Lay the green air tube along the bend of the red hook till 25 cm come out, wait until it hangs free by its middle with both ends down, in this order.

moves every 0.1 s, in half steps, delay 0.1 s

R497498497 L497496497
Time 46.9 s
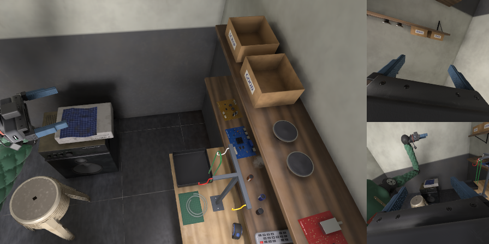C558 R470681181468507594595503532110e464781064 L427637343589507546454499589110e339739371

L504502499496498501500
L514510501490496501496
L527520505482496501500
L538526508476494501497
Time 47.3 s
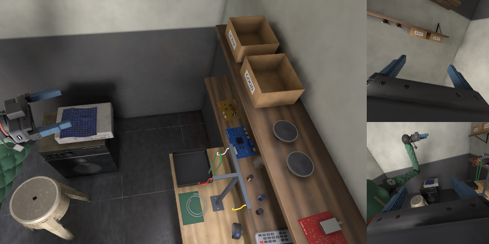C558 R470681181468507594595503532110e464781064 L430640344588511547452506588106e338738371

L546532512472490502500
L549536512467490503500
L551538510465490503500
L552538512465490503495e481454504
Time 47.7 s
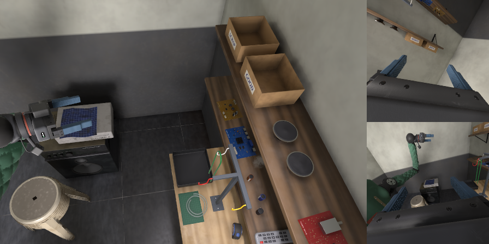C558 R470681181468507594595503532110e464781064 L444650348583527549444528578098e334730372

L548536510469492502500e484454501
L544532509472492502500e489460502
L539530507473492503497
L542532510470492503500
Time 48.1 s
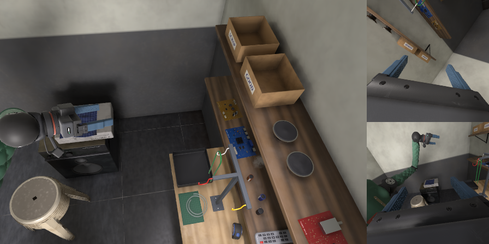C558 R470681181468507594595503532110e464781064 L453657350579538548439541568095e332722372

L551536510467492503497
R500498497 L556540511466490502500
L554538508466490502497
L551536507467490503500
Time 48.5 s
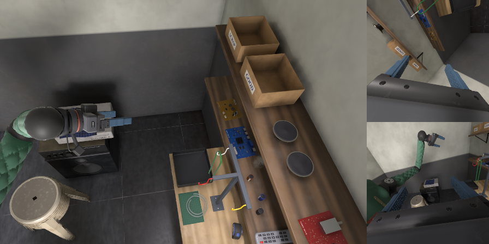C558 R471682182468507594595503532110e464781064 L465666353575551541434556550089e349730371

L551536507467490503497
L551536507466490502500
L552536509465488503497
L553538510465488503500e571534480
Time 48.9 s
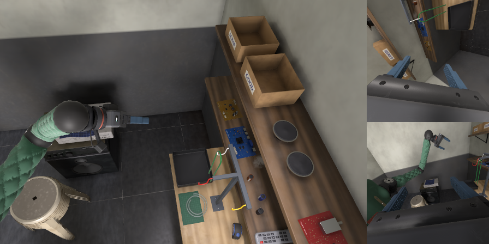C558 R470681181468507594595503532110e464781064 L479676356570564531429566525083e363736368

L554538508466490502500e567534478
L552536506467490503500e562534478
L552534506467490503495e547518483
L554534508466490502500e544516483
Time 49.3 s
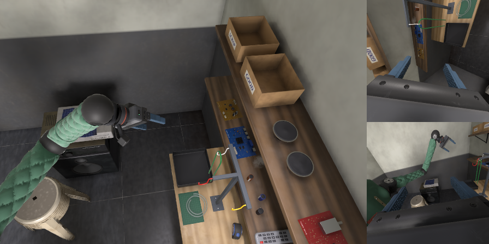C558 R471681181468507594595503532110e464781064 L489684358567571520427568505078e374741365

L552534509466490502497
L554536508465490503500
L554534508466490502497
L555534506466488502500
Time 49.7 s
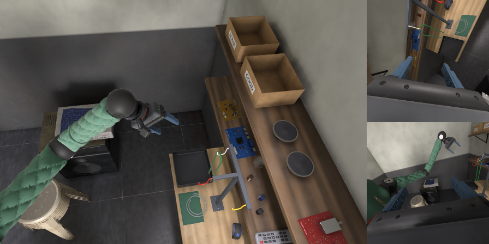C558 R471681181468507594595503532110e464781064 L503694361565576503426564479072e384746360

L552532506467488503497
L554532508466490502500
L555532506466490502497
L554532508467490503500
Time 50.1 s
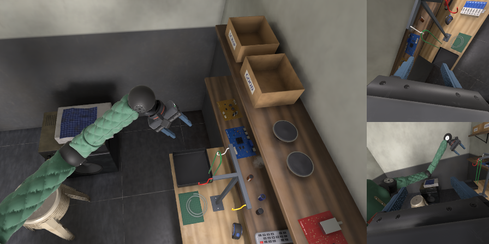C558 R471681181468507594595503532110e464781064 L514701362564577490427555460066e394750355

L555532506465490503497
L555532506466488502500
L554532508467488503500
L548528507470490503500
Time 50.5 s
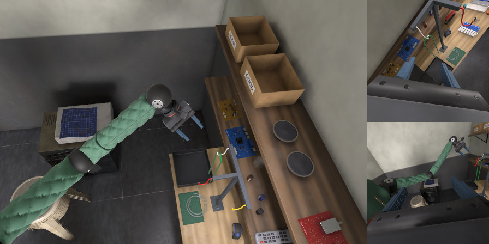C558 R471681181468507594595503532110e464781064 L527709365563573475430540441063e404753349

L542522504473492500497
L530514502480494499500
L520510501487494501500
L510502499494498500500
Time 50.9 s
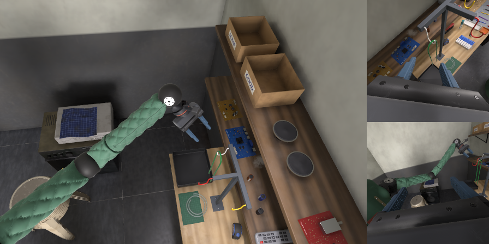C558 R471681181468507594595503532110e464781064 L535714366564569466433528432060e409754345

L501496499499500499500
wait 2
L497496497
hold
L496494496
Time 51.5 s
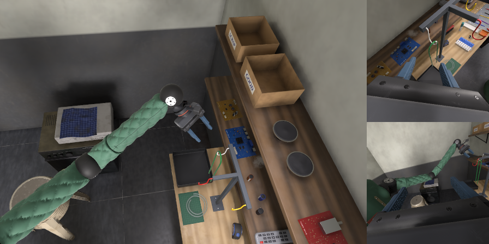C558 R471681181468507594595503532110e464781064 L535714366564569466433528432060e409754345

L496492496
L496492496
hold
hold
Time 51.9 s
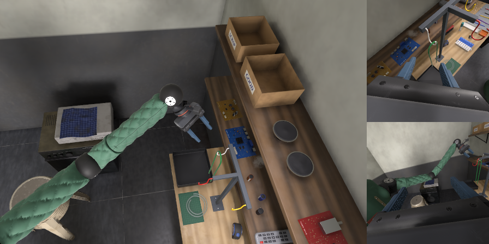C558 R470681181468507594595503532110e464781064 L535714366564569466433528432060e409754345

L499498496500500500492
L509506489
L520516481500500500479
L532528476
L536534472500498500489
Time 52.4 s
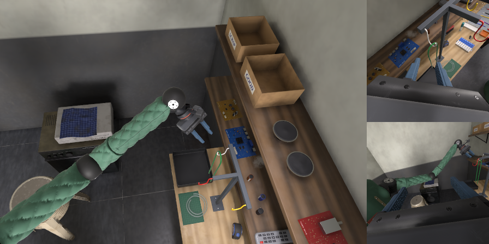C558 R471681181468507594595503532110e464781064 L539718363564569466433528432039e411756343

L538534470
L534532471
L526524478500500500500
L522520482
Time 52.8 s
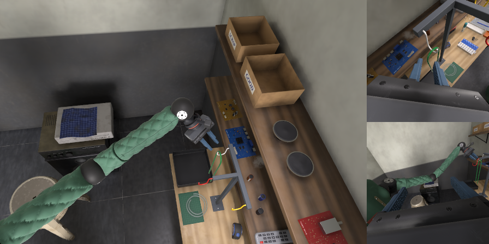C558 R471681181468507594595503532110e464781064 L547726358564569466433528431028e415759339

L517516486
L516516488500500500497
L517516486
L515514486
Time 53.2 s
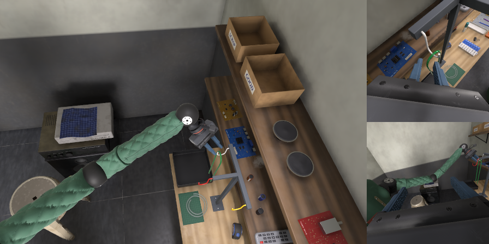C558 R471681181468507594595503532110e464781064 L552731355564569466433528431025e417760337

L507506490
hold
hold
L496494498500500500475
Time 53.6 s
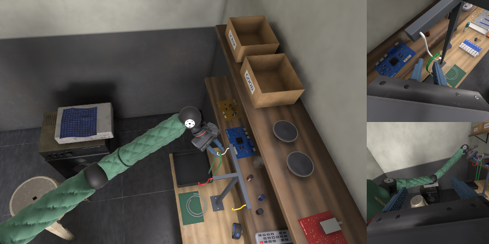C558 R471681181468507594595503532110e464781064 L553731354564569466433528431025e418761336

hold
L499496499
hold
hold
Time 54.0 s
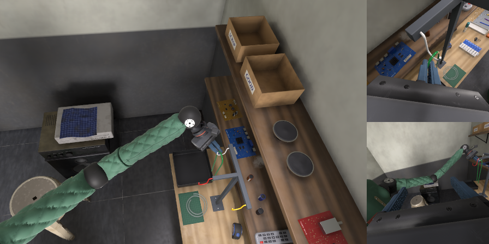C558 R471681181468507594595503532110e464781064 L553732354564569466433527431005e418761336

hold
L493484504
L491470511
L491458508
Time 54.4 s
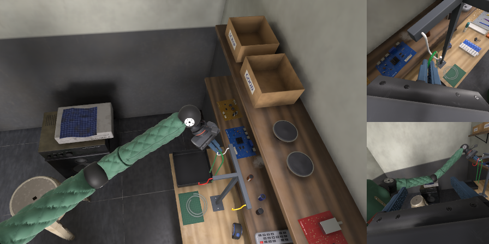C558 R471681181468507594595503532110e464781064 L552729356564569466433527431005e418759337

L490454501
L476456495
L458462490
L438476481
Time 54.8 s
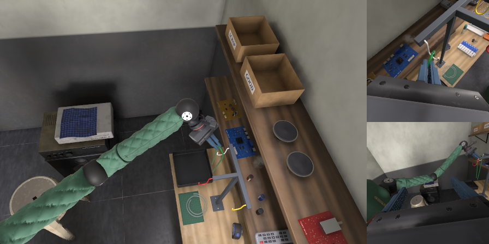C558 R471681181468507594595503532110e464781064 L547720356564569466433528431005e416757339

L425490469
L421496450
L422498434
L425498425
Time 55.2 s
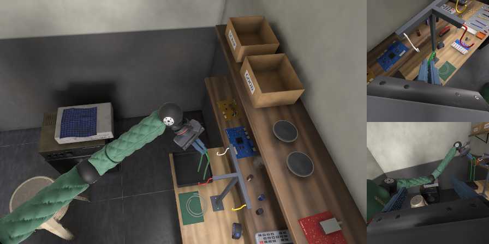C558 R470681181468507594595503532110e464781064 L529720344564569466434528431005e405766343

L431498420e473546495
L456498421
L481498424
L499496438
